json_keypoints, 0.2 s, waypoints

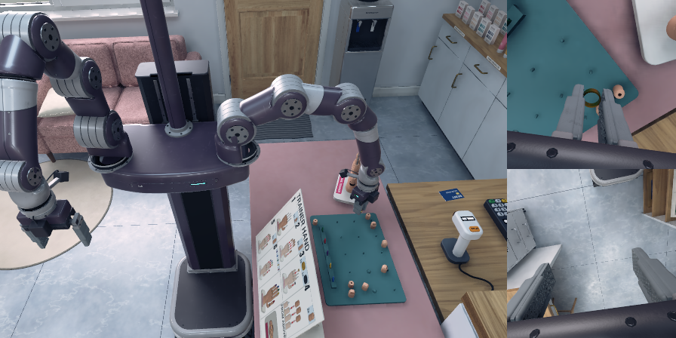R 342 -230 409, 0 0 -100, 0 100 0, 94. L 47 618 94, 0 0 -100, -62 79 0, 21. Base. Camera 834 220 1105, -71 1 -70, 4 100 -3
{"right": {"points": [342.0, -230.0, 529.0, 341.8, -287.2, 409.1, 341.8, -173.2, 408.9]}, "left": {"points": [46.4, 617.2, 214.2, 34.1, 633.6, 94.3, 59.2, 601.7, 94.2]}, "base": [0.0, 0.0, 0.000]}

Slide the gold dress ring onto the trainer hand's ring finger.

{"right": {"points": [341.9, -230.3, 529.1, 341.7, -287.3, 409.1, 341.7, -173.3, 409.1]}, "left": {"points": [45.5, 618.9, 271.5, 39.7, 625.9, 151.5, 52.0, 610.2, 151.6]}}
